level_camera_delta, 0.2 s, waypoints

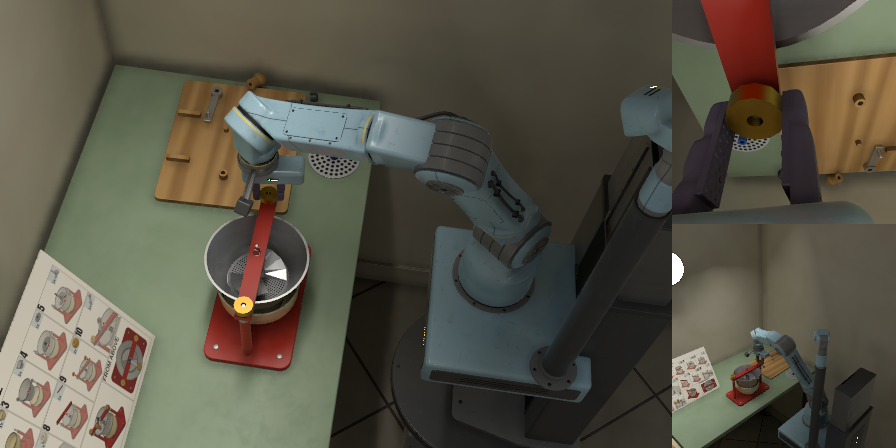R -77 1281 902, 0 100 0, -100 0 0, 30. Base. Camera 1473, 4 84 55, 100 -4 0

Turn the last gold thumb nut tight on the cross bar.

R501500505500559500470
